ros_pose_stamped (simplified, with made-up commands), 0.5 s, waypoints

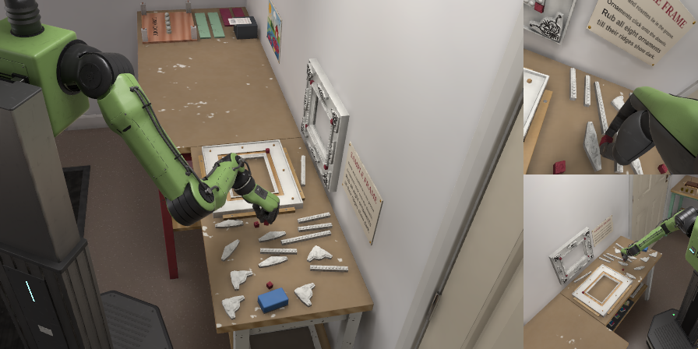R 288 -527 76, 1 -5 -100, 10 -99 5, 3, tips 15 33 124, 16 58 126, 7 45 62, -10 43 56. Base. Camera -755 -860 1171, 73 25 -64, 35 -94 3
pose: {position: {x: 0.2875, y: -0.5270, z: 0.0761}, orientation: {x: 0.998, y: 0.051, z: 0.001, w: 0.025}}
gripper: {position: 0.0031}
thumb: {thumb_x: 0.0152, thumb_y: 0.0334, thumb_z: 0.1241}
index: {index_x: 0.0158, index_y: 0.0578, index_z: 0.1255}
middle: {middle_x: 0.0068, middle_y: 0.0452, middle_z: 0.0624}
ring: {ring_x: -0.0102, ring_y: 0.0432, ring_z: 0.0558}
base: {forward: 0.0000, left: 0.0000, turn_left: 0.000}

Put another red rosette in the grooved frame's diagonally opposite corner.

pose: {position: {x: 0.2886, y: -0.5258, z: 0.0772}, orientation: {x: 0.998, y: 0.051, z: 0.002, w: 0.026}}
gripper: {position: 0.0001}
thumb: {thumb_x: 0.0161, thumb_y: 0.0427, thumb_z: 0.1215}
index: {index_x: 0.0169, index_y: 0.0494, index_z: 0.1223}
middle: {middle_x: 0.0068, middle_y: 0.0452, middle_z: 0.0622}
ring: {ring_x: -0.0101, ring_y: 0.0424, ring_z: 0.0563}
base: {forward: -0.0473, left: -0.0057, turn_left: 0.243}
